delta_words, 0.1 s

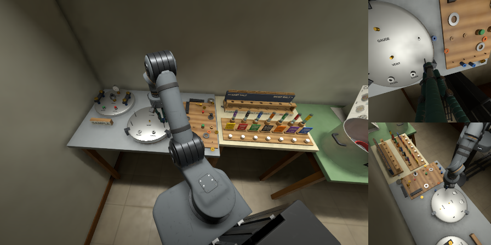R -127 693 584, 7 100 -5, 90 -4 44, 22. Base. Head -28 51. Camera 832, 0 78 63, 100 0 0

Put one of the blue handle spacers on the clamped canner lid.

R left 1 down 6 close 8 B500500500
